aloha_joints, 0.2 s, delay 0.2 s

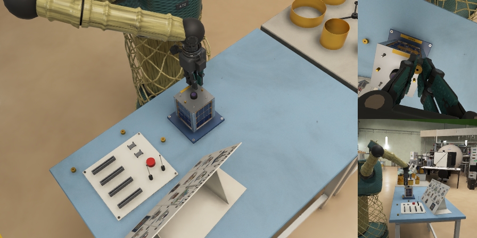R joints 136 44 48 126 -66 -68 -127, 577 -165 1052, 0 0 -100, -22 98 0, 13. Torso joints 635. Base. Camera 1339 -562 2056, -53 22 -82, 49 87 -8
[2.380, 0.762, 0.843, 2.202, -1.159, -1.181, -2.218, 0.12, 0.635, 0.000, 0.000, 0.000]

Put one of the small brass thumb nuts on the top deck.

[2.373, 0.759, 0.837, 2.206, -1.168, -1.170, -2.211, 0.00, 0.635, 0.000, 0.000, 0.000]
